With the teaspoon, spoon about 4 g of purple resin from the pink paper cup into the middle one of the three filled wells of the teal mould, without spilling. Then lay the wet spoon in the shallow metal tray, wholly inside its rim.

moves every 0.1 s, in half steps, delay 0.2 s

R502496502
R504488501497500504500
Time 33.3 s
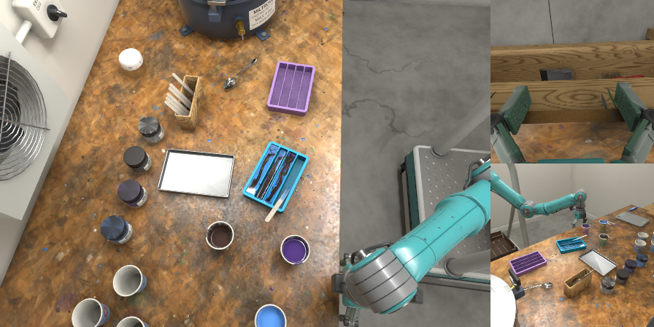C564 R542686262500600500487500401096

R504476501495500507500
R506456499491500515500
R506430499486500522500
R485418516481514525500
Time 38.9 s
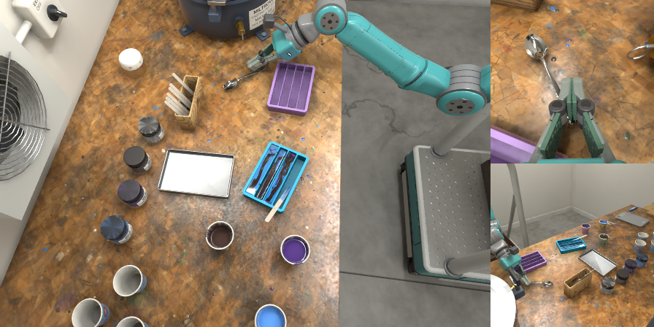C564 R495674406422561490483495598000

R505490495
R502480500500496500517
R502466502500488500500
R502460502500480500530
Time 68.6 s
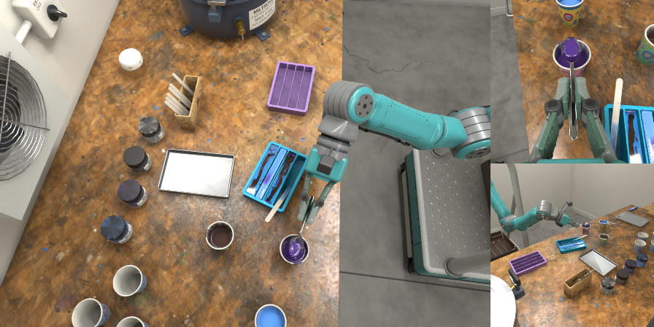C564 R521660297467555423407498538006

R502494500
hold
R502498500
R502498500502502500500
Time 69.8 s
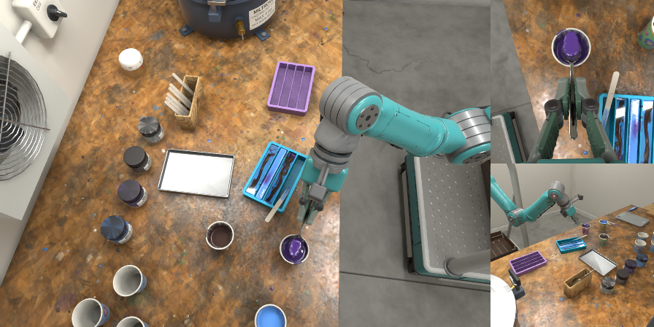C564 R520655295478584450407498537006

R503506505482500509500
R505514509458500517500
R507518509448500519500
R505516505450500518500
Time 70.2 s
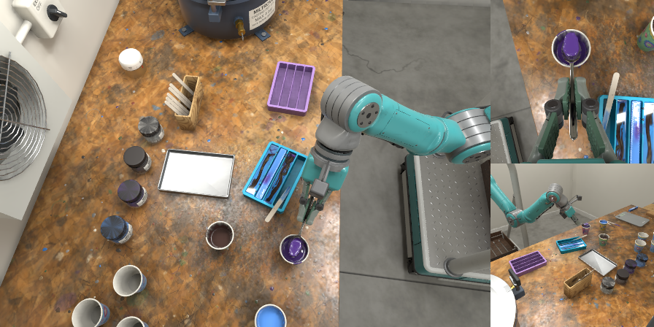C564 R521657296475578442407497537006

R504508503470500511500
R502496500493500505500
R500492500502500500500
hold
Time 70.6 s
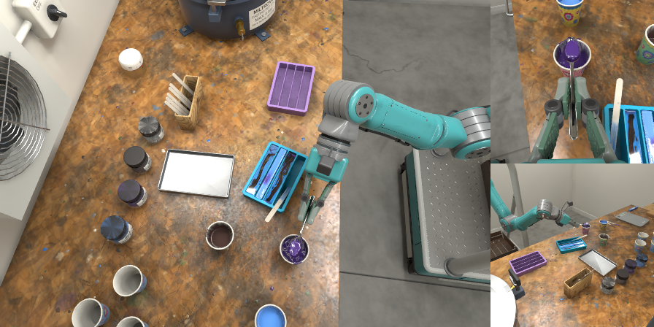C564 R521660296468556424407498537006

hold
hold
hold
hold
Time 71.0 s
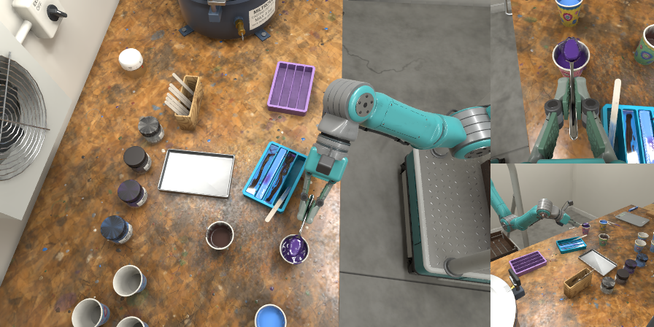C564 R521659296468557424407498538006

hold
hold
R503486492530500489500
R502474490558500480500
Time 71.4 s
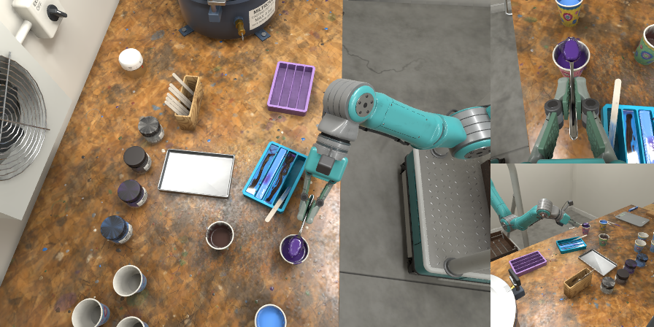C564 R521659296468557424407498538006

R498468486568498481500
R496476485565496487500
R498482487544496493500
R501490494521500497500
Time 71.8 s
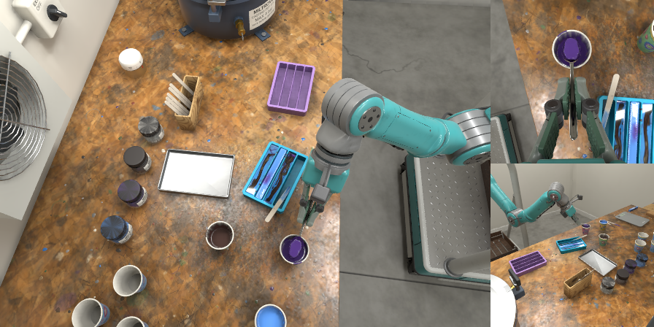C564 R520655294477585453406494535006

hold
R504498501496500499500
R504508511469502505500
R507520519441504512500
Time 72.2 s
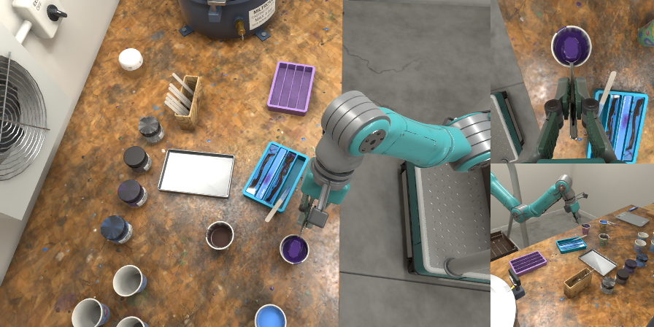C564 R520654293480592466406491533006

R509522520430504518500
R508518512435502521500
R505508505459500515500
R502498500481500507500
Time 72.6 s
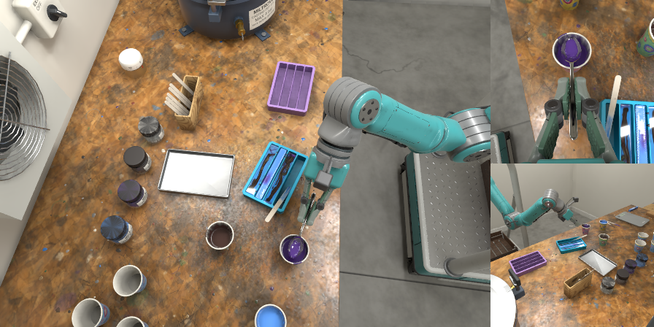C564 R521658296470568433407497538006

hold
R502498502
R502496500
hold
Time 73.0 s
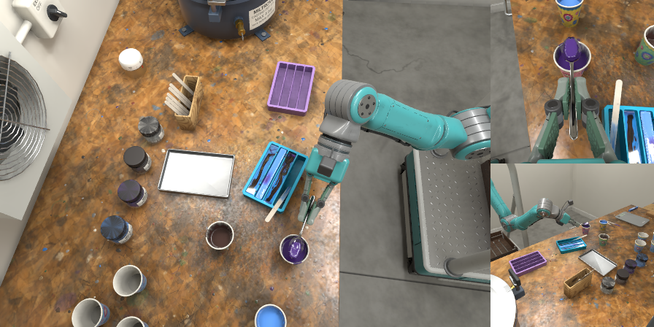C564 R521659296467557425408497538006

R502496500
hold
hold
R502498502
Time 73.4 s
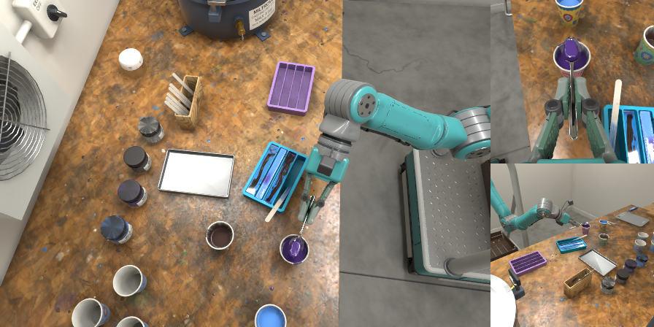C564 R521659296467557425408497538006

hold
R502496502
hold
hold
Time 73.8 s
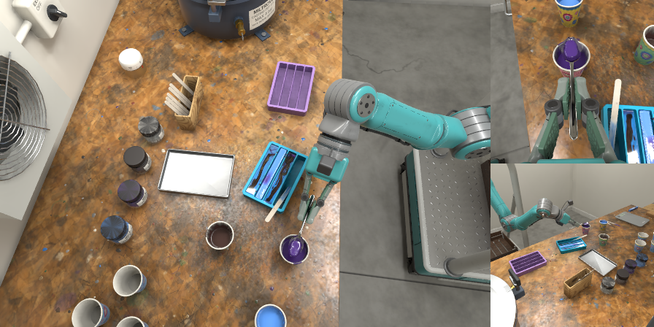C564 R521659296467557425408497538006

hold
hold
hold
hold
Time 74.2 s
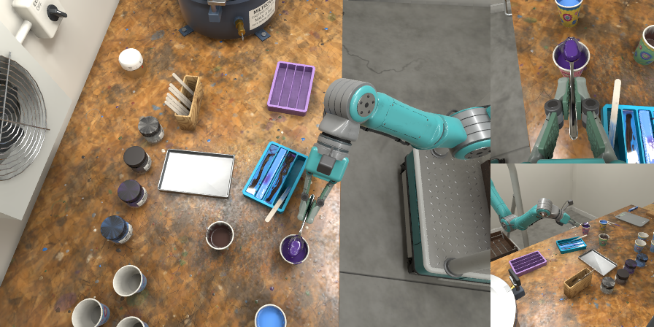C564 R521659296467557425408497538006

hold
hold
hold
hold
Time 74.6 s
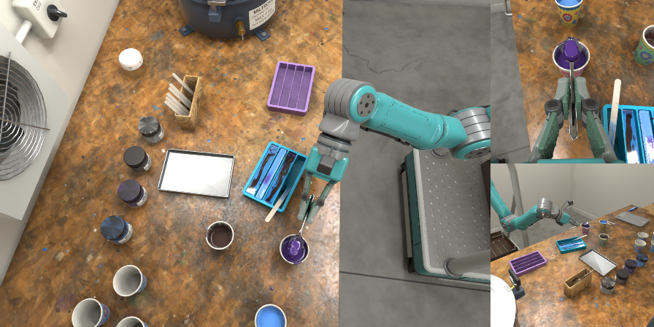C564 R521659296467557425408497538006

hold
hold
hold
hold
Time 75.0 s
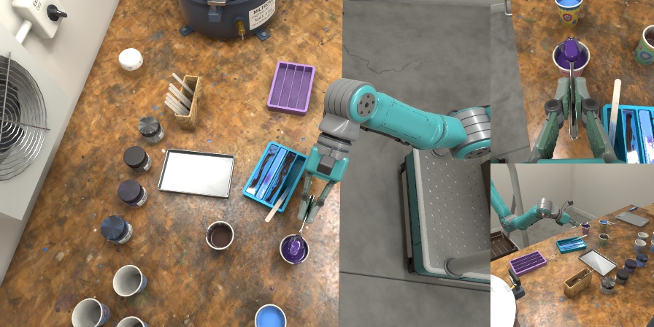C564 R521659296467557425408497538006

hold
hold
hold
hold
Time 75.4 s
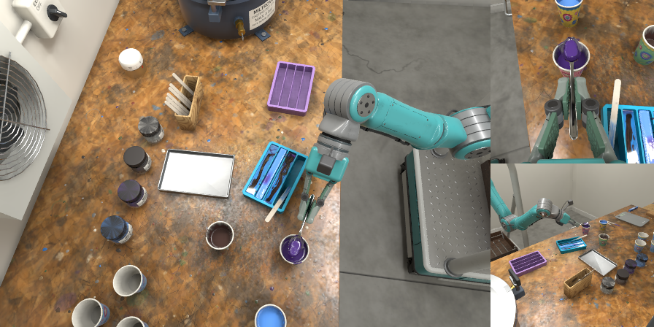C564 R521659296467557425408497538006

R501498508496500499500
R497498518492500499500
R492494533494500499500
R488488547
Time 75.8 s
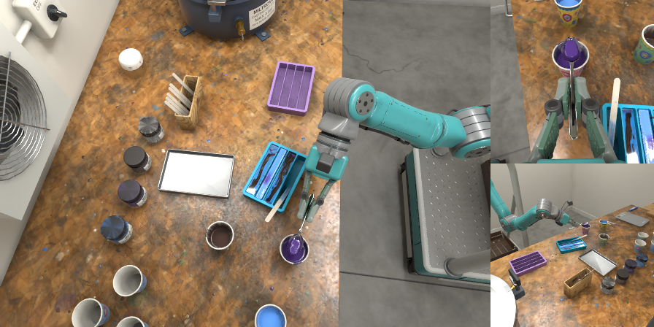C564 R521659298468556424408499538006

R483486564502500500500
R478488579506500501500
R475492589510502504500
R474500593510502504500
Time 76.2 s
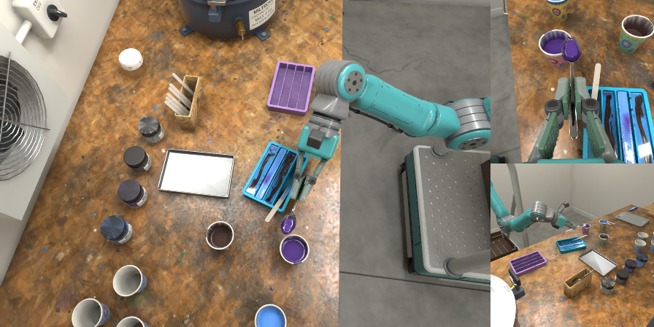C564 R517657309468556423408499538006

R475516585508500503500
R480532572504500501500
R484538556
R489532543498502500500
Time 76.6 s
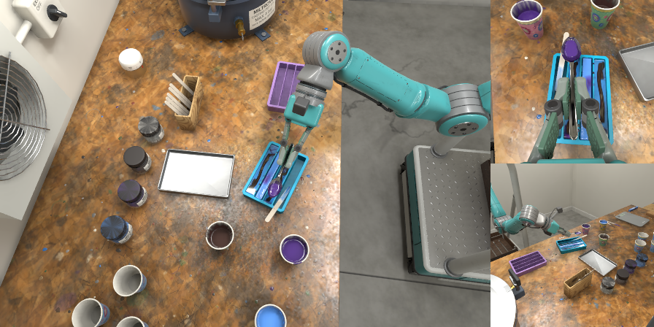C564 R511660328466559427408495538006

R493524527496502499500
R497516518494500499500
R501506508496500499500
hold
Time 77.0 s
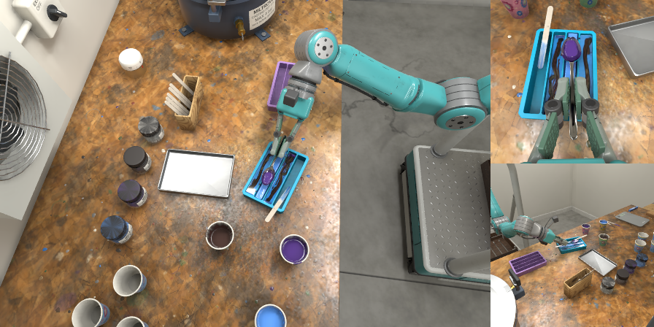C564 R509667337466558426408496539006

hold
hold
hold
hold
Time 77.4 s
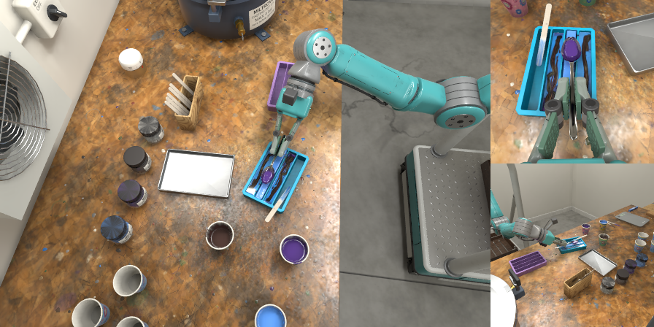C564 R509667338466557425408497539006

R501496496
hold
hold
hold
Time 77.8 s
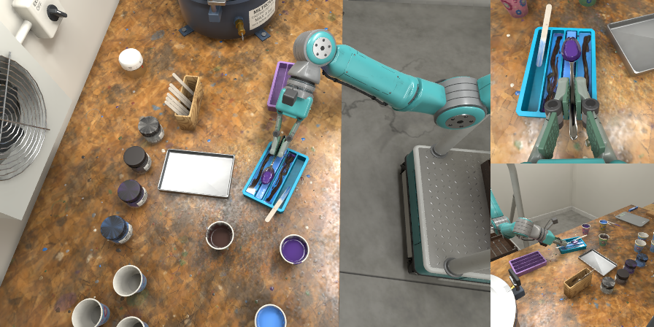C564 R509667337467557425408497539006

R501490504517500509500
R501484508535500518500
R501478506547500524500
R504476503554500528500
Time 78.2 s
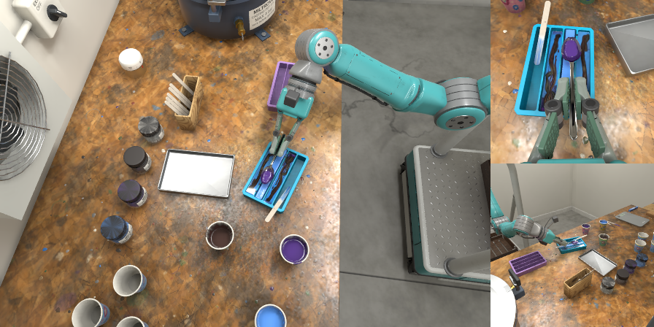C564 R508666338464562430408489538006

R507474495558500530500
R510474488560500531500
R511476482560500531500
R512478478558502530500
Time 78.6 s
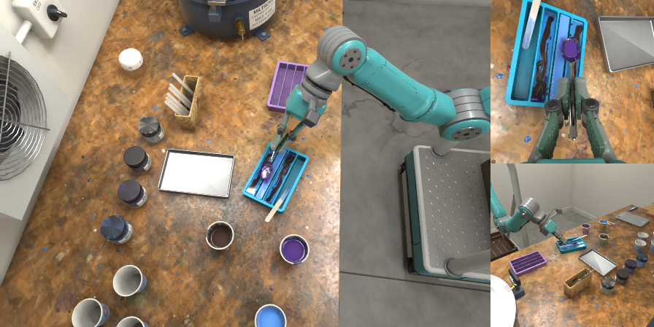C564 R509662338449576459414456527006

R514482476552502527500
R514484478545500524500
R511490484533500518500
R506494489520500512500
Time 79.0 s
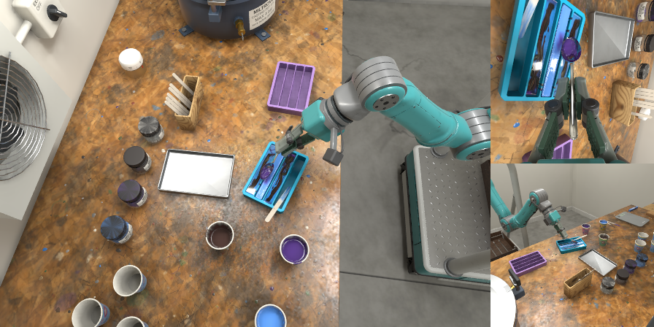C564 R512658333433573491426433504006

R503496494511500506500
hold
R504498501502500502500
R504498501
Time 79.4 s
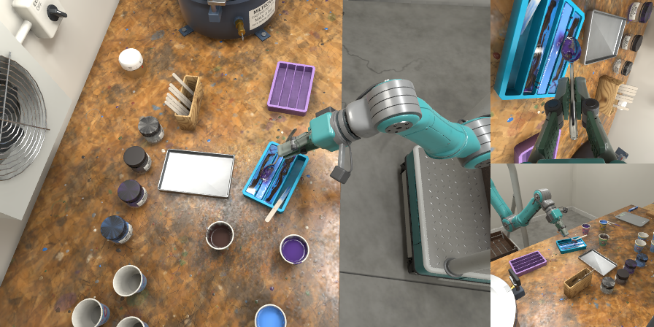C564 R512657331427569501431428494006

R502496498502500500500
R502496498502500500500
R502496498502500502500
R502498500502500502500
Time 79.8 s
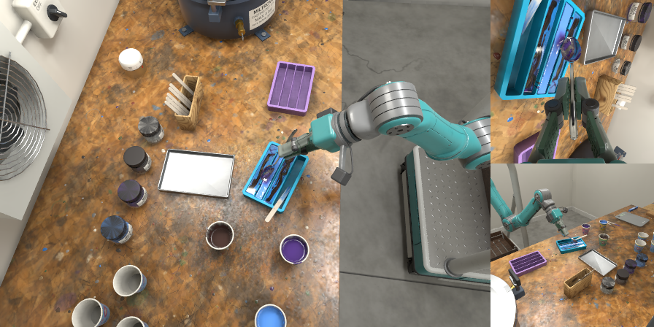C564 R513657330427568502432427493006

R502498500502500500500
R504496501502500500500
R504496499502500502500
R502498500498500500500
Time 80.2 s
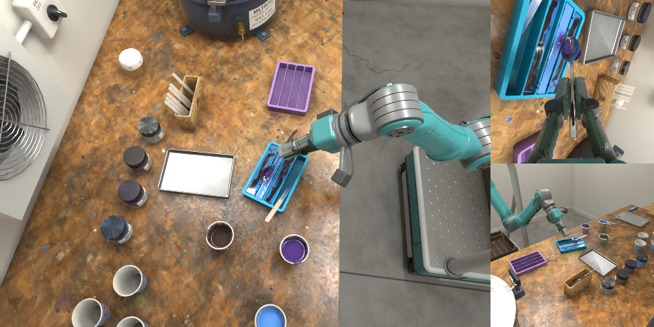C564 R513657330426568503432427492006

R496500510483500491500
R492504521463500481500
R489512529444500470500
R487518530431500464500
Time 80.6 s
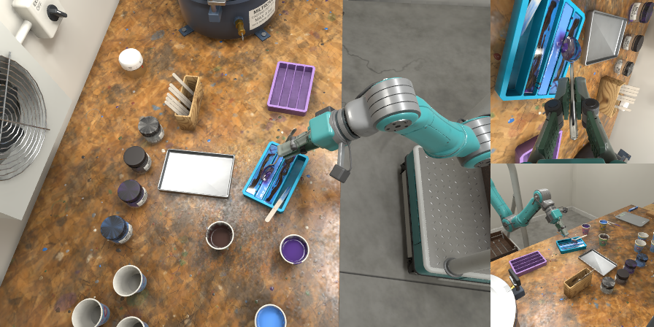C564 R512657332429571497429429498006

R487522528424500460500
R490524523422500460500
R496524511425498463500
R500522500433498466500
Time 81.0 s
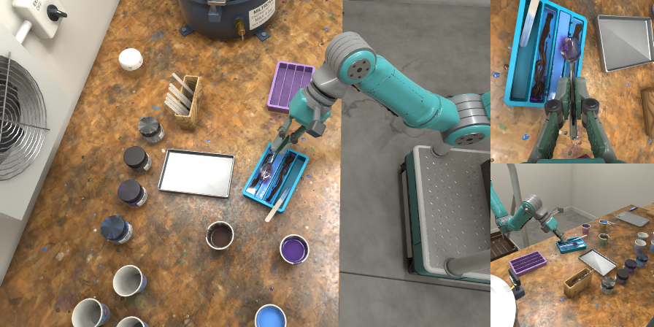C564 R509662337450576458414458529006

R503516496449500475500
R505510497468500484500
R503504496485500491500
R502498498494500497500
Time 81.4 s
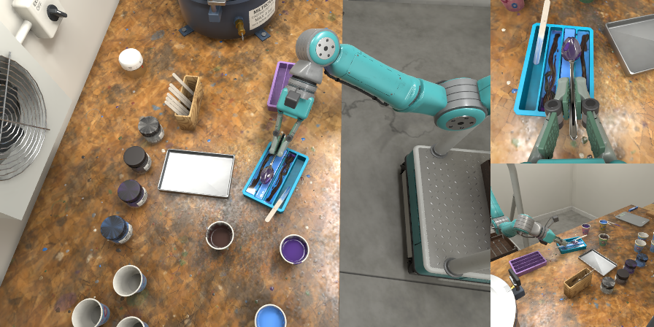C564 R508667337465560428408494539006

hold
hold
hold
hold
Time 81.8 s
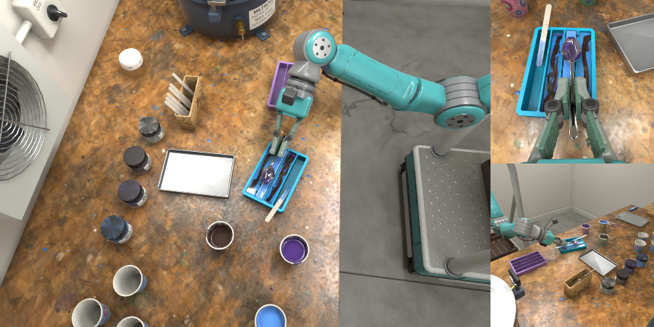C564 R509667337467557425408498539006

hold
hold
hold
hold
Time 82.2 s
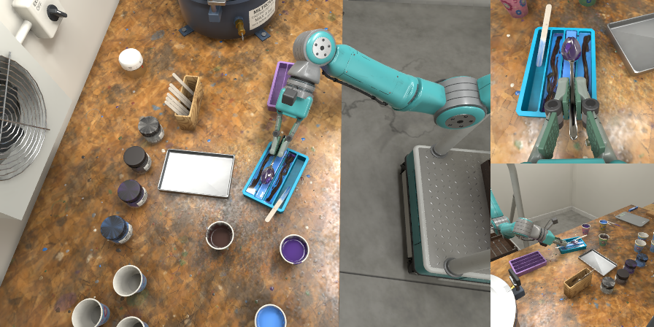C564 R509667337467557425408498539006

hold
R488494498500508500500
R472492495500518500500
R453488492500532500500
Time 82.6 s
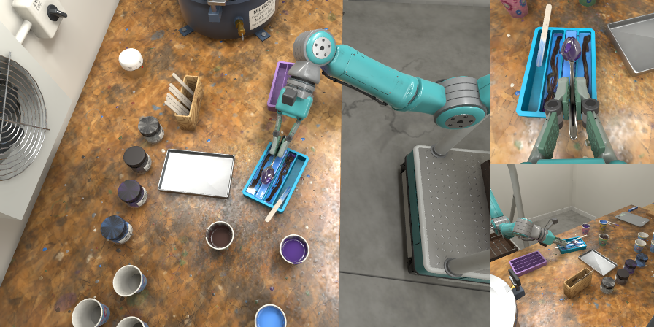C564 R508667337466557425408498540006

R435486489500544502500
R423486487500550502500
R420492484500552500500
R418496484502552500500
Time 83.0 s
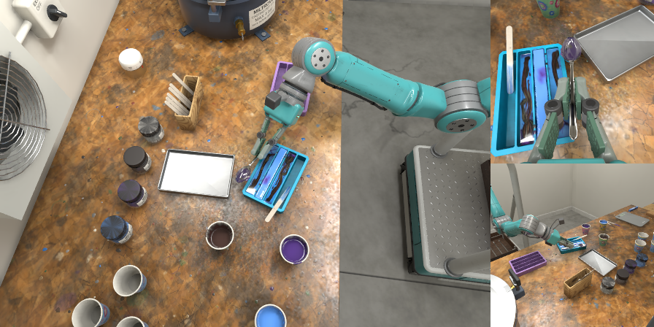C564 R496666335448557437422498562006

R416502481502552502500
R416506479500550502500
R423510479500546502500
R442506484502536502500
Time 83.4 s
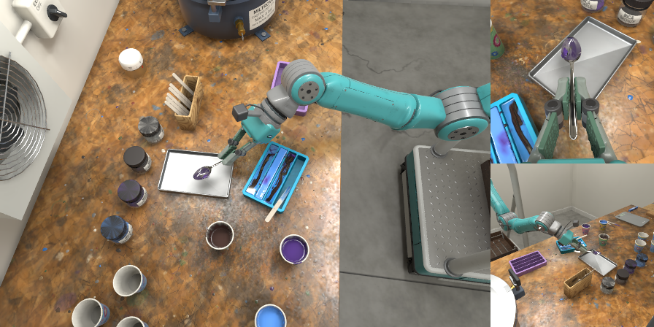C564 R477666331428557461451498587006

R465504490502522502500
R486502498500512500500
R498498500500504500500
hold
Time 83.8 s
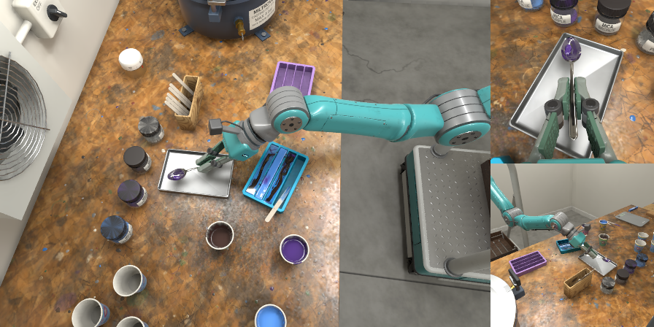C564 R465668329421557478471497596006

hold
hold
R502498500
R502498502
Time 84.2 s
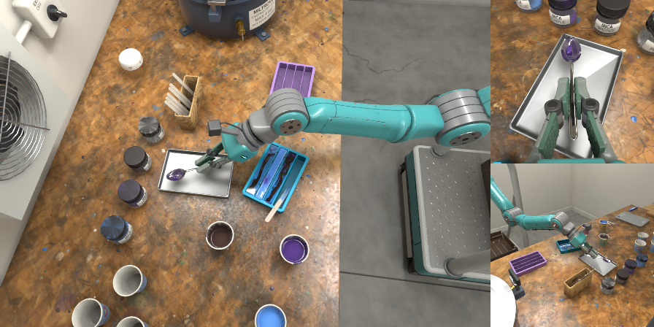C564 R465668328421557478472497596006

R501498504
hold
hold
hold
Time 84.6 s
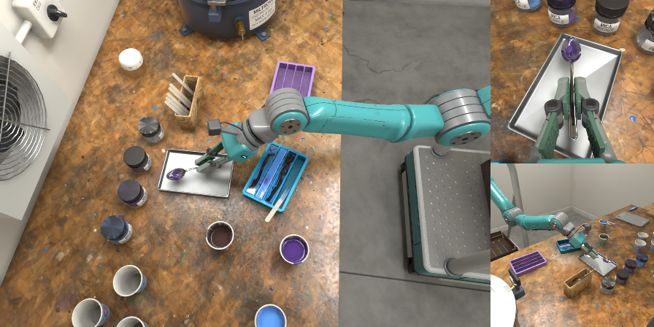C564 R465668329421557478472497596006

R502502498506502501500
R502510498511504504500
R502516498513506504500
R502516498515508505500
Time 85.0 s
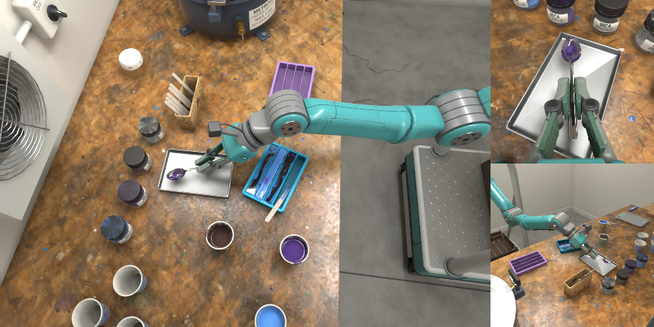C564 R465669328420557481473494596006

R502510498513506504500
R502506498508504503513
hold
R502498500
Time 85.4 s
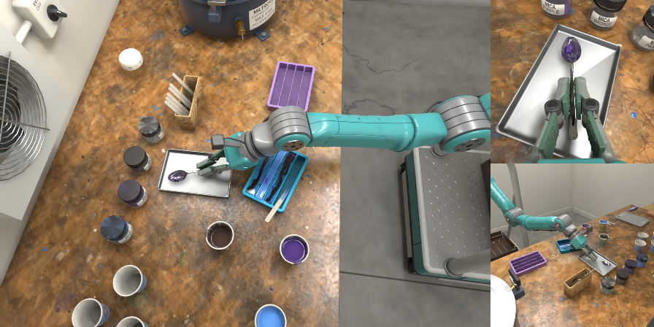C564 R465673328418556490477484596006

hold
hold
hold
R502490500
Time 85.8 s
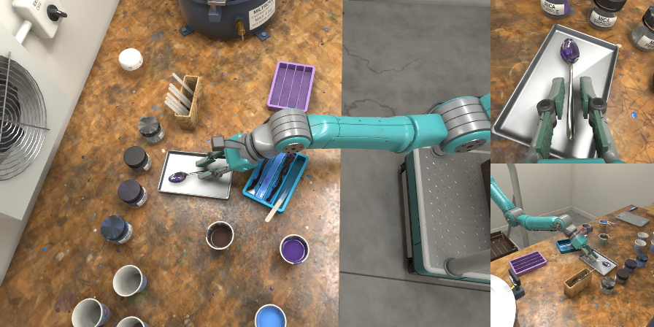C564 R465673328418556491478484596019

R504482501
R512466502500500500503
R522454504500500500511
R535442506
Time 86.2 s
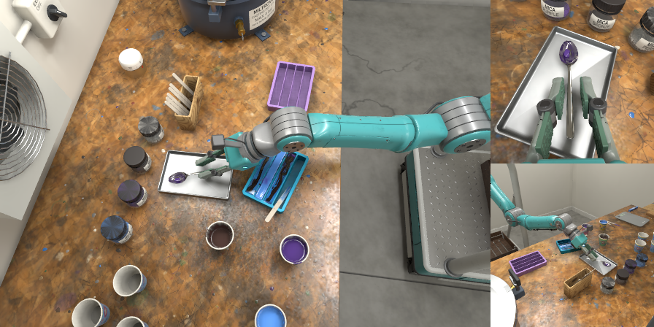C564 R466671328418556491478484596019

R546436506500500500519
R550436505
R546444504
R534460504
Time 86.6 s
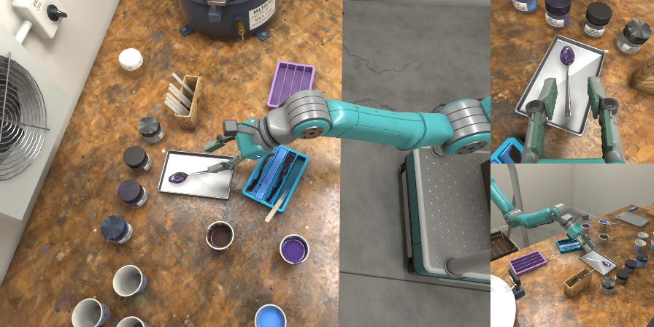C564 R474658329418556491478484596038

R520472503
R510484502
R504494501500500500503
hold
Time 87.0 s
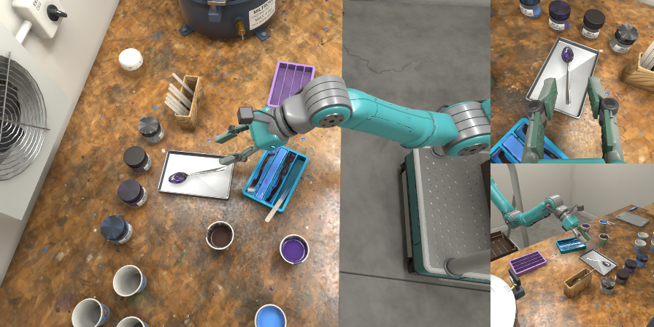C564 R480651330418556491478484596038

hold
hold
hold
hold
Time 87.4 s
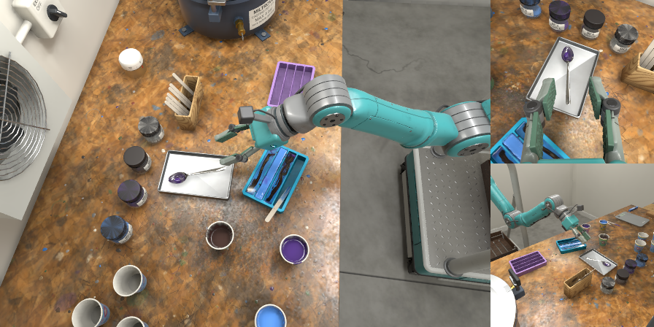C564 R480651330418556491478484596041

hold
hold
R502494500
hold
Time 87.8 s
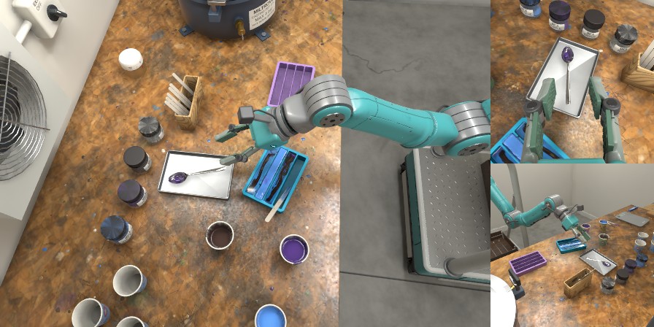C564 R480651330418556491478484596041

hold
hold
hold
hold
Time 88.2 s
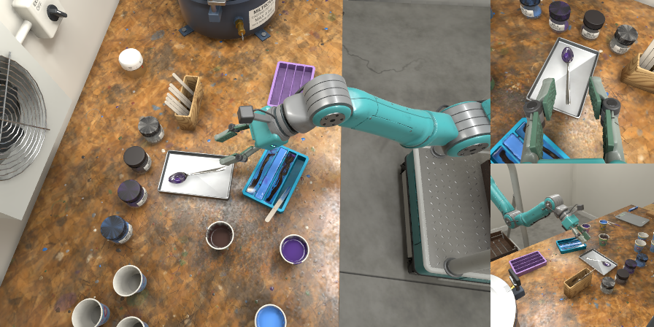C564 R480651330418556491478484596041

hold
hold
hold
hold
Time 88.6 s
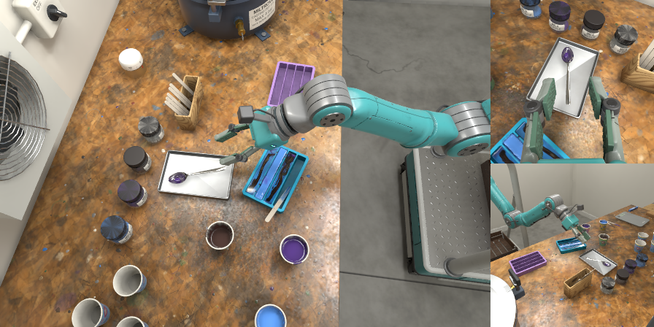C564 R480651330418556491478484596041

hold
hold
hold
hold
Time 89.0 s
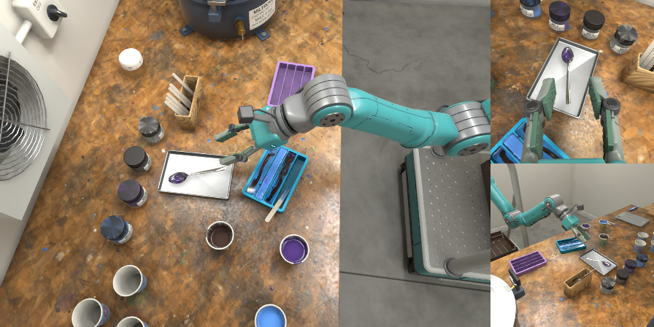C564 R480651330418556491478484596041

hold
hold
hold
hold
